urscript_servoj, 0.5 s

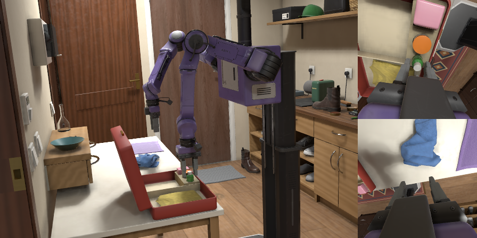R joints 131 43 20 115 -58 -53 60, 443 -278 191, 0 0 -100, 0 -100 0, 61. L joints 120 -17 9 114 13 -6 -79, 381 144 78, 0 0 -100, -100 -3 0, 39. Torso joints 807. Base. Camera 755 1618 619, -22 -95 -20, -97 24 -7
servoj([2.2933, 0.7467, 0.3560, 1.9994, -1.0167, -0.9322, 1.0481]) # right
rq_move(91) # right
servoj([2.0997, -0.2887, 0.1485, 1.9852, 0.2241, -0.1085, -1.3815]) # left
rq_move(150) # left
set_torso([0.807])
set_base([0.000, 0.000, 0.0000])

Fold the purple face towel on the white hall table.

servoj([2.2914, 0.7521, 0.3576, 1.9999, -1.0210, -0.9356, 1.0237]) # right
servoj([2.2794, -0.2766, 0.1936, 2.0805, 0.2397, -0.1997, -1.3384]) # left
set_base([0.000, 0.000, 0.0003])
